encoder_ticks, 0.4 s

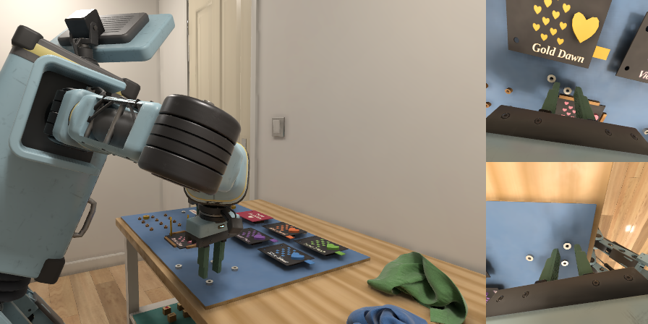R joints 96 81 -97 140 73 -71 -43, 295 -302 43, -2 12 -99, -97 -25 -1, 28. L joints 105 17 -100 101 78 -80 -94, 430 23 33, 0 1 -100, 0 -100 -1, 28. Torso joints 427. Base. Camera -22 -947 358, 52 85 -11, 85 -53 1
3139,2965,949,3641,2880,1237,1553,28,3242,2239,913,3197,2939,1138,978,28,427,0,0,2048

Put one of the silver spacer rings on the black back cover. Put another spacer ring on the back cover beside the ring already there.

3112,2944,936,3621,2851,1257,1562,21,3230,2233,905,3196,2926,1144,987,0,427,0,0,2048
